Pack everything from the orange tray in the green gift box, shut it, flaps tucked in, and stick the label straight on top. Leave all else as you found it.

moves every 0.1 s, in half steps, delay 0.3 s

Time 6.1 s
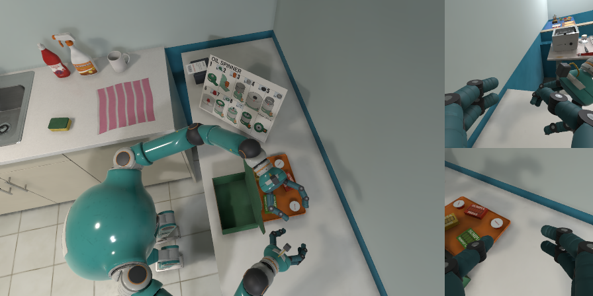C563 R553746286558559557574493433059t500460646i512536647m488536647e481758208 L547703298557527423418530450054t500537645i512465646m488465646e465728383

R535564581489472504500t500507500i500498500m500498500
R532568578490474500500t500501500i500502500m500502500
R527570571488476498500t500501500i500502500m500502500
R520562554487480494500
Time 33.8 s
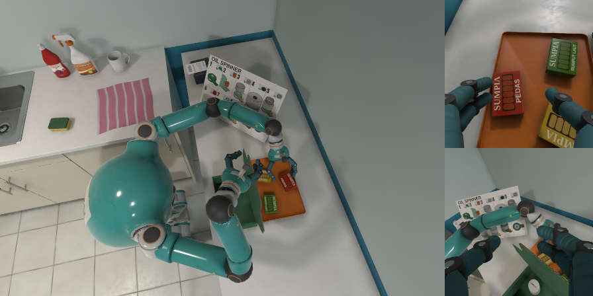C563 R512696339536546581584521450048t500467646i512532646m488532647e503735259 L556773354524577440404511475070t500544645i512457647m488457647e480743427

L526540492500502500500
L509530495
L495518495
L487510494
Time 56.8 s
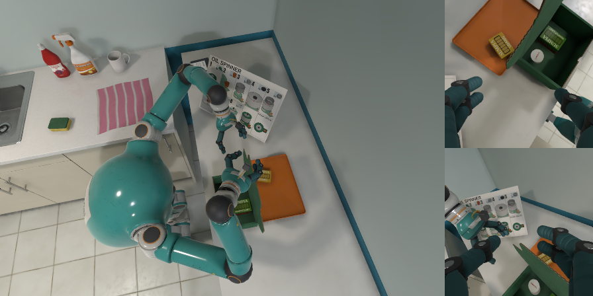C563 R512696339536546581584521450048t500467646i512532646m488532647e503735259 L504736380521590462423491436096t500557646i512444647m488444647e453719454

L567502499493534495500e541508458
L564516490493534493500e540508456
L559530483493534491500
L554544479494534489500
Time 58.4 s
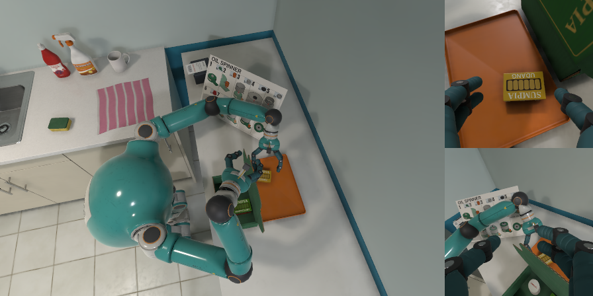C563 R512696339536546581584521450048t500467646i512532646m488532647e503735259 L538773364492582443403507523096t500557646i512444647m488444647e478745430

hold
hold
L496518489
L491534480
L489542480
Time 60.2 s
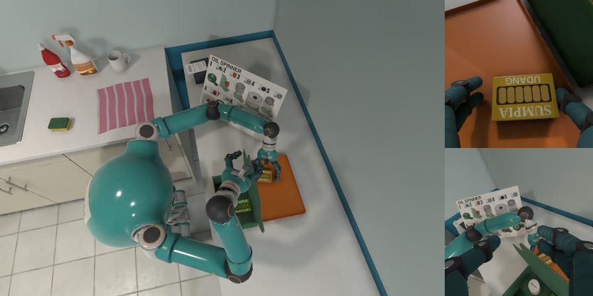C563 R512696339536546581584521450048t500467646i512532646m488532647e503735259 L537786359492582443403507524089t500553646i512447647m488447647e479753430

Lt500501500i500502500m500501500
Lt500500501i500505500m500504500
hold
Lt500495500i500506500m500506500
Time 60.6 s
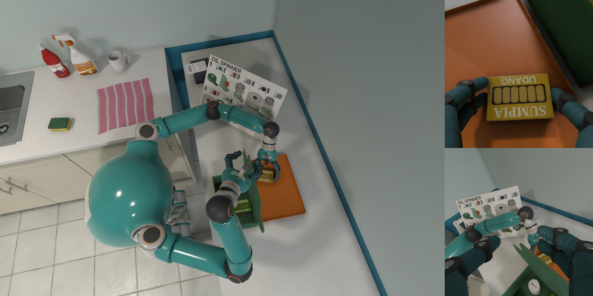C563 R512696339536546581584521450048t500467646i512532646m488532647e503735259 L537786359492582443403507523079t500549646i512453647m488453647e479753430

Lt500494500
L500500500t500493500
Lm500505500
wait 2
L500496502502498500500
L497480506
L490462513500494500500e491474521
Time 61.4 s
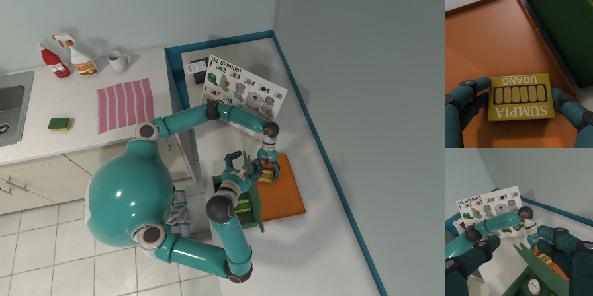C563 R512696339536546581584521450048t500467646i512532646m488532647e503735259 L537786359492582443403507523077t500550646i512456647m488455647e479753430

L471462540500482500500t500494499m500507499
L450474571500472500500
L436482583498466502500
L434480580498464502500
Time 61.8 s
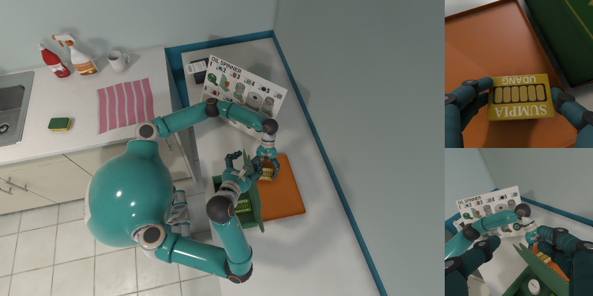C563 R512696339536546581584522450048t500467646i512532646m488532647e503735259 L534780363497582443402507516075t500549646i512459647m488455647e475749437

L437480575500464500500t500496500i500500499m500506500
L436480571500464500500t500497500i500499500
L436480567500464502500t500498500m500505500
L435478562500462502500e400458553
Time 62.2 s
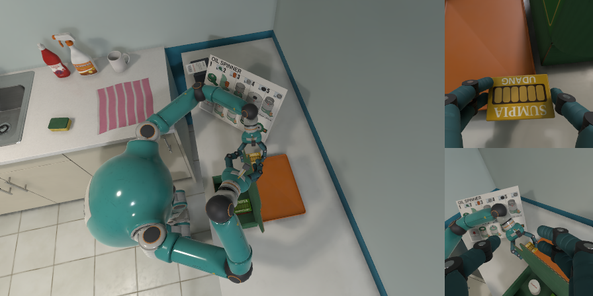C563 R512696339536546581584521450048t500467646i512532646m488532647e503735259 L521776381513582444401508489075t500548645i512459647m488455647e457746459

L434476556500464500500i500499500
L431474548500464500500t500497500m500506500
L429472523500464502500t500496500i500501500
L432468495500464502500
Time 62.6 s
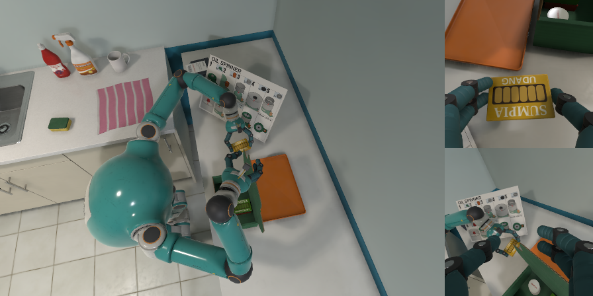C563 R512696339536546581584521450048t500467646i512532646m488532647e503735259 L507771395528582450408508461076t500549645i512458647m488454647e434738472

L452472458500462502500
L477480427502462502500
L496488414500464502500
L506492412500462500500e622492449
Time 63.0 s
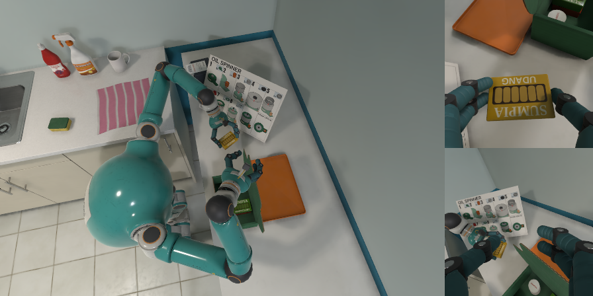C563 R512696339536546581584521450048t500467646i512532646m488532647e503735259 L493765395541582459423507437076t500549645i512458647m488455647e422731474

L511496411500462500500e629484428
L515496409498462500500e626480409
L519498410498462500500t500497500i500499500m500505500e615474395
L521500410500462500500
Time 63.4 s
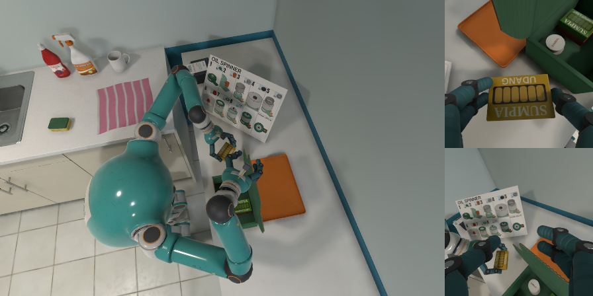C563 R512696339536546581584521450048t500467646i512532646m488532647e503735259 L494763376550582473443508418076t500549645i512458647m488455647e448730463

L521502408500462500500
L524502405498462500500t500496500m500506500
L526504403498462500500i500501500
L528506401500462500500
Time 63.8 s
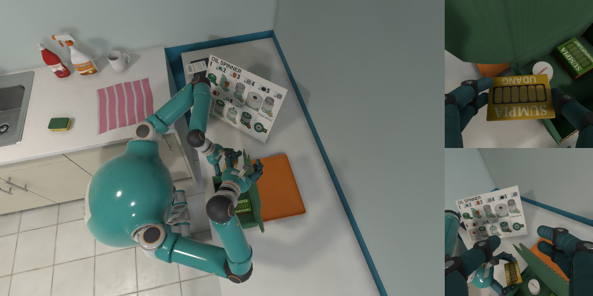C563 R512696339536546581584521450048t500467646i512532646m488532647e503735259 L499763356556582488469508405076t500549645i512458647m488455647e470724437

L529508397500464500500e519466359
L531510400500468500500e503464369
L525512419498478498500e498484398
L518514442498490500500
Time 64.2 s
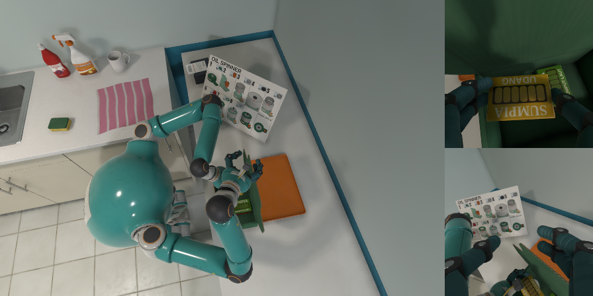C563 R512696339536546581584521450048t500467646i512532646m488532647e503735259 L505764335557582505497507400076t500549645i512458647m488455647e479719406

L511510469
hold
hold
Lt500497500i500499500m500505500
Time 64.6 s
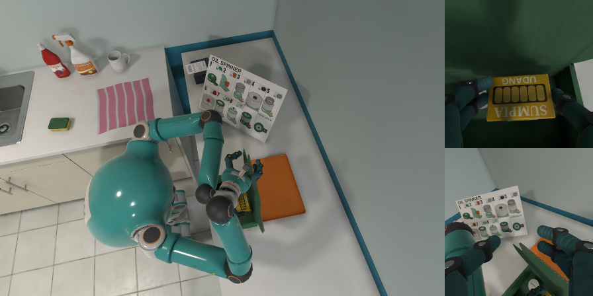C563 R512696339536546581584521450048t500467646i512532646m488532647e503735259 L509766321556582511508507401076t500549645i512458647m488455647e479717390

L500504500
L500524500
L498546502t500496500i500501500m500506500
L498550502
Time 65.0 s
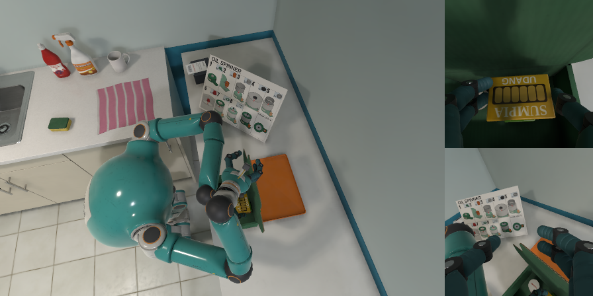C563 R512696339536546581584521450048t500467646i512532646m488532647e503735259 L509767321556582510508507401076t500549645i512458647m488455647e479718390

L500540500
L500524500
L500508500m500505500
hold
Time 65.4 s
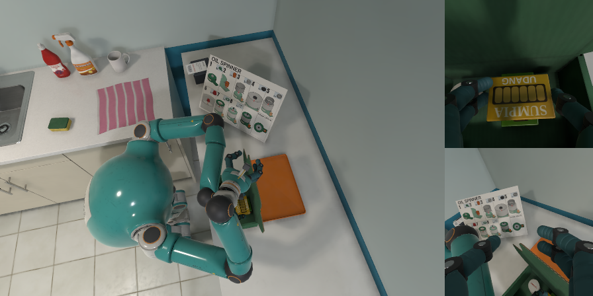C563 R512696339536546581584521450048t500467646i512532646m488532647e503735259 L509776321556582510508507401076t500549645i512458647m488455647e481723390

hold
Lt500498500i500500501m500503500
L500500500500500502500t500501500i500501500m500501500
Lt500502500i500498500m500498500
L500496502500500502500t500503500i500497500m500497500
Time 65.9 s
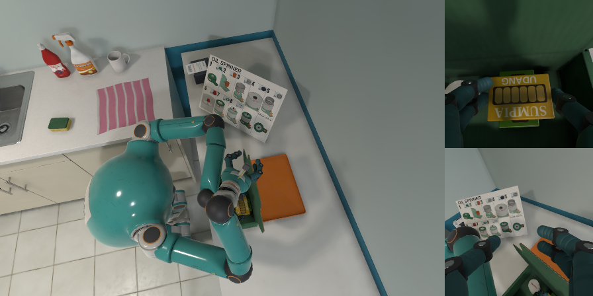C563 R512696339536546581584521450048t500467646i512532646m488532647e503735259 L509777321557582510508507401076t500549645i512458646m488455647e481723390

L490476509500504500500t500504500i500495500m500496500
L480454521499508496500t500504500i500491500m500495500
L467442543497518495500t500502500
L457438564496526497500t500499500
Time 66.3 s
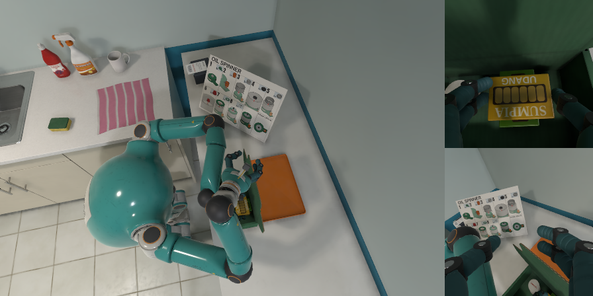C563 R512696339536546581584521450048t500467646i512532646m488532647e503735259 L509776322556582510507507401080t500552645i512457647m488453647e481722391

L456442580496532497500t500499500
L463448587496534497500
L470452594496534497500
L476456597496534499500
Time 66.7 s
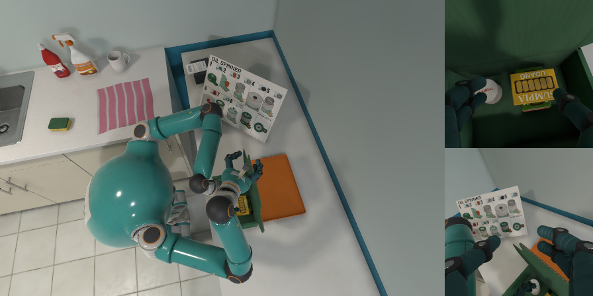C563 R512696339536546581584521450048t500467646i512532646m488532647e503735259 L500762335559580497489505401088t500553645i512449647m488448647e477716410

L484458599496536499500e422518643
L490462600496536497500e405524636
L496464601496536497500
L501464604496536497500
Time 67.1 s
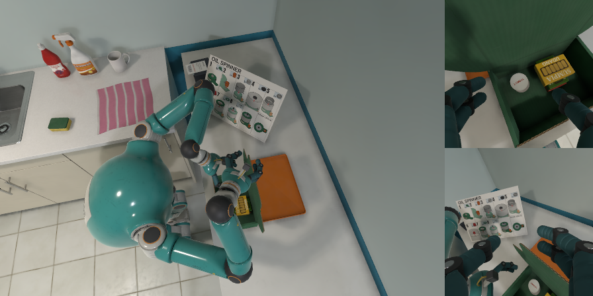C563 R512696339536546581584521450048t500467646i512532646m488532647e503735259 L495753353558579481466502406088t500553645i512449647m488448647e464718442

L507464605496536497500
L511466603496534497500
L518468602497532495500
L520470601499532496500
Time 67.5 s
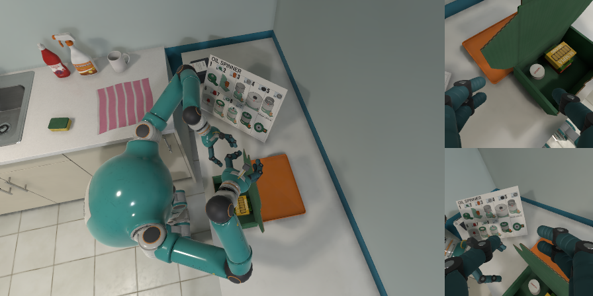C563 R512696339536546581584521450048t500467646i512532646m488532647e503735259 L494745375552577463442500419088t500553645i512449647m488448647e440726466

L519478580498526498500
L517484558498518498500e477502506
L509492530e490496500
L502498511502502500500e498498500
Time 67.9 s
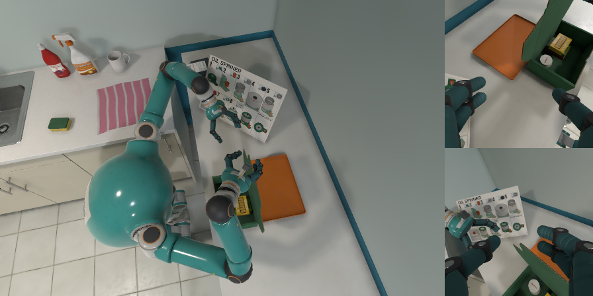C563 R512696339536546581584521450048t500467646i512532646m488532647e503735259 L497738397544575449424500435088t500553645i512449647m488448647e424729473

Le500498500
hold
hold
B494497499
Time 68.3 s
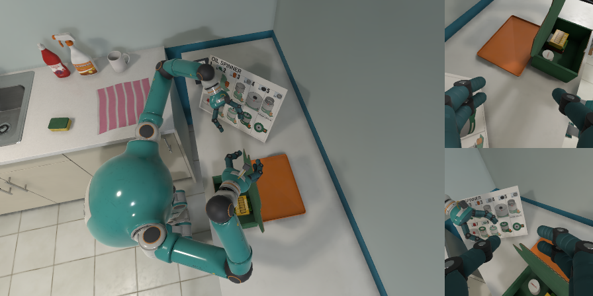C563 R512696339536546581584521450048t500467646i512532646m488532647e503735259 L499736402541574447420500439088t500553645i512449647m488448647e423728473

B484490497
B473483495
B464478493
B456473492
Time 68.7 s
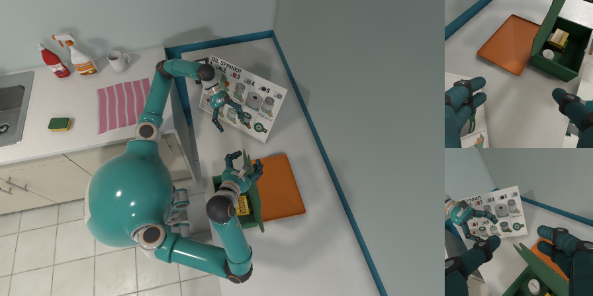C563 R511696338536547581584522450048t500467646i512532646m488532647e500735256 L498737401540574447420500439088t500553645i512449647m488448647e420728471

B450470491
L498498498 B447468490
B446468490
B449469490
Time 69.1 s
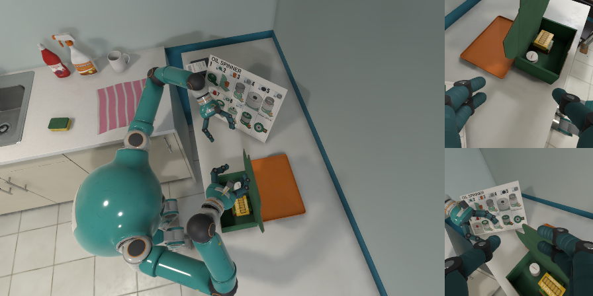C563 R496696322538546580583522448048t500467646i512532646m488532647e482735239 L485737386539574446419500441088t500553645i512449647m488448647e408728456

B453472491
B460476492
B468481494
B479487496
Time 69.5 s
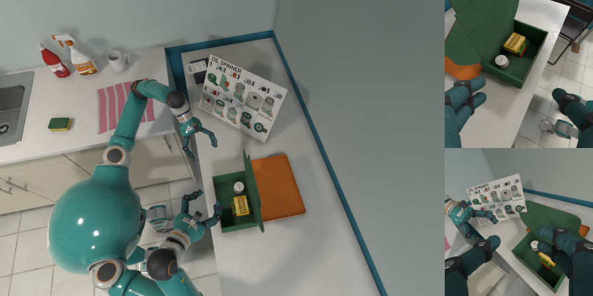C563 R475696300541546579581521446048t500467646i512532646m488532647e459735219 L465736364538574445417500444088t500553645i512449647m488448647e392728437

B489493498
hold
hold
hold
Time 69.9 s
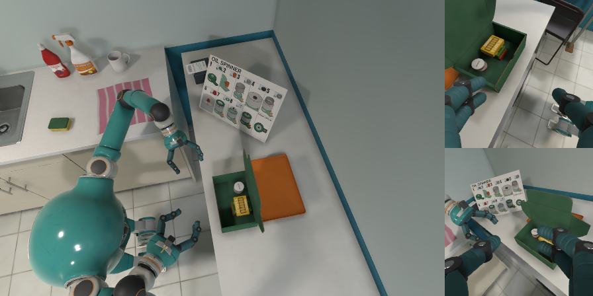C563 R463695289542546578580521444048t500467646i512532646m488532647e448735210 L455736353537574444416501445088t500553645i512449647m488448647e384728429

hold
hold
hold
hold
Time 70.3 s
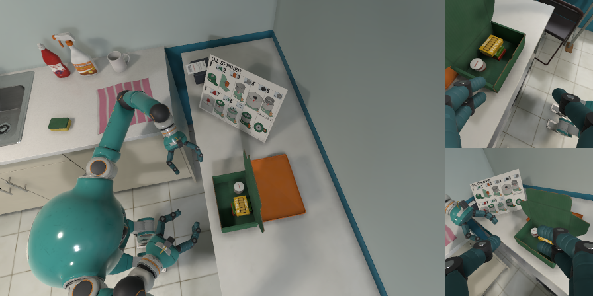C563 R464696289542546578580521444048t500467646i512532646m488532647e448735210 L455737353537574444416500445088t500553645i512449647m488448647e384728429

R505502505496506497500t500505500i500495500m500494500 L511498506t500494500i500505500m500504499
R513504508493512493500t500508500i500493500m500492500 L524494512t500487500i500512500m500511499
R538512516485508491500t500504499i500497500m500497499 L539494521i500512500m500511500
R563524525475500494500t500503500i500498500m500497500 L551494525500500498500i500512500m500512500
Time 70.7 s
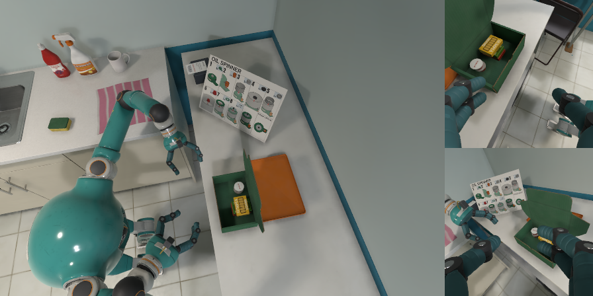C563 R464696289544547577579520443047t500468646i512531646m488531647e448735210 L456736354537574444416500445086t500553645i512449647m488449647e385728429

R578532521472492497500t500505500i500496500m500495500 L556496527t500496500i500512500m500512500
R583536514472486499500t500504500m500495500 L560496528500500498500t500497500i500512500m500512500
R584542506473484502500t500504500i500496500m500495500 L561496526t500490500i500512500m500512500
R583544499475482502500t500501500i500499500m500499500 L561498526501498496500t500488500i500512500m500512500
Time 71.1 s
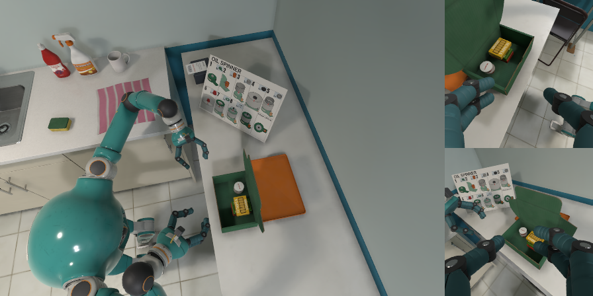C563 R476701293547556568580507440036t500474645i512527646m488526647e449732215 L466735359537574444416501445061t500541645i512463647m488463646e391730427

R580546495479480503500t500505499i500497499m500497499 L561500526t500488500i500505500m500506500
R579548491481480503500t500501500i500499500m500499500 L561502526t500489500i500505500m500505500
R580552485483480503500t500504499i500497499m500496499 L563502526500500498500t500495500m500503500e536500478
R576552482485480504500t500500501i500501500m500500501 L561502526501500496500t500495500m500503500e534496477
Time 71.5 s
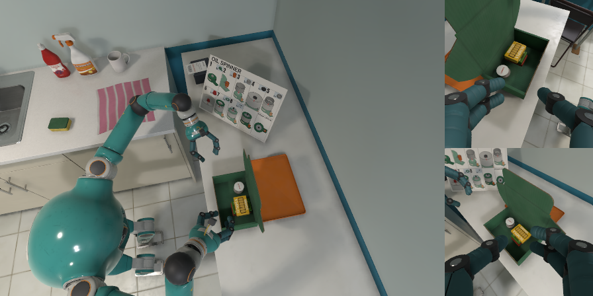C563 R494711293536570562587499451028t500478645i512523646m488522647e451732220 L479734364539573444417502445037t500530645i512476647m488476646e400732423

R572554481488480502500t500499501i500499501 L561502524t500498499i500503499
R570556479492480501500 L561504524t500498500i500501500
R568562479498482502500m500501500 L557504522502498498500t500497499i500503499m500502499
R563560484504484501500t500499500 L552506519t500501500i500499500m500499500
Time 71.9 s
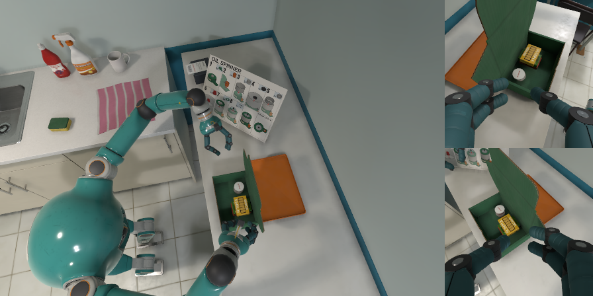C563 R510722290524578559594497466025t500479645i512522646m488520647e452730227 L493735370540573444416503445027t500523645i512479647m488479646e408732418

R544548493510488500500 L540504515500500498500t500500501m500500501
R522530502512494500500 L527504510t500501501m500499501
R510516502508498499500 L513502504
hold
